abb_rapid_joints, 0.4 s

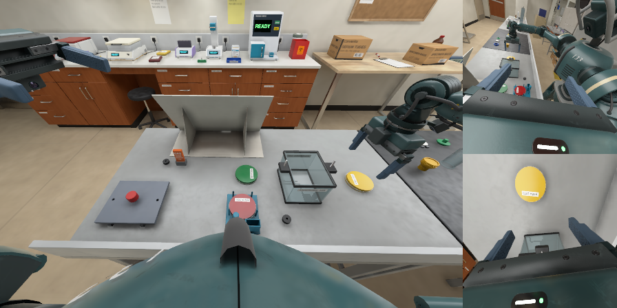R joints 88 72 -85 97 -89 93 106, 442 -403 152, 0 2 -100, -99 -15 0, 110. L joints 44 54 2 103 -34 96 -36, 337 244 424, -20 -96 -19, -98 19 3, 110. Torso joints 471. Base. Camera 110 3 501, 70 2 -71, 3 -100 0
T_ROB_R: MoveAbsJ [87.8,72.2,-84.9,97.5,-89.0,92.8,106.5], vmax, fine, tool0;
T_ROB_R: g_MoveTo 109.7;
T_ROB_L: MoveAbsJ [44.2,54.0,1.7,103.5,-33.9,95.7,-35.7], vmax, fine, tool0;
T_ROB_L: g_MoveTo 110.0;
Set_torso [471.1];
Set_base [0.0,0.0,0.0];

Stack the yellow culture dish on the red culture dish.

T_ROB_R: MoveAbsJ [84.1,71.8,-90.6,84.9,-90.1,83.5,109.9], vmax, fine, tool0;
T_ROB_R: g_MoveTo 110.0;
T_ROB_L: MoveAbsJ [44.4,54.1,1.6,103.4,-33.8,95.7,-35.7], vmax, fine, tool0;
Set_torso [470.2];
